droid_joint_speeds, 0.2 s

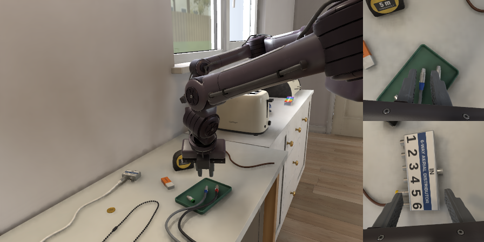R joints 80 40 -95 72 -67 13 62, 564 -192 60, -1 33 -94, 87 -47 -17, 63. L joints 86 48 -107 92 -50 17 47, 511 141 71, 1 -47 -88, -100 -1 0, 21. Torso joints 740. Base. Camera 457 796 422, 17 -94 -29, -99 -16 -5

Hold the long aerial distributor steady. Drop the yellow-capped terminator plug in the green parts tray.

[0.02, 0.00, 0.01, 0.01, -0.02, 0.01, 0.00, 0.42, 0.06, -0.07, 0.10, 0.42, 0.15, -0.51, 1.05, 0.87, -0.014, 0.000, 0.000, 0.00]
